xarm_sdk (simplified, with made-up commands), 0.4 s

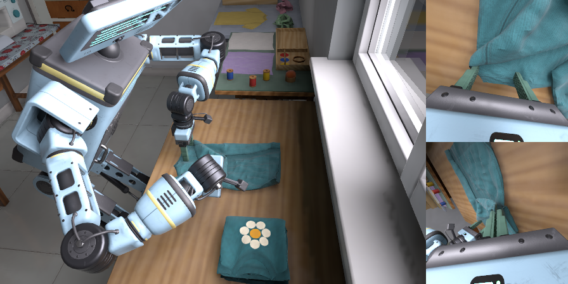R 478 -194 88, -1 66 -75, -3 -75 -66, 3. L 339 12 15, 1 2 -100, -1 -100 -2, 75. Base. Camera 605 -885 798, -15 76 -63, 99 14 -6
right.set_servo_cartesian([477.7, -194.2, 88.0, -138.7, 1.3, -0.9])
right.set_gripper_position(20)
left.set_servo_cartesian([338.6, 12.1, 15.3, -178.8, -0.5, -0.8])
left.set_gripper_position(583)
base.move(0.0, 0.0, 0.0)

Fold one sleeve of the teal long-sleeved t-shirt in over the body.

right.set_servo_cartesian([516.4, -162.9, 114.1, -146.3, 5.4, -8.1])
right.set_gripper_position(8)
left.set_servo_cartesian([338.9, 12.9, 14.0, -178.4, -0.4, -0.8])
base.move(0.2, 0.0, 0.0)
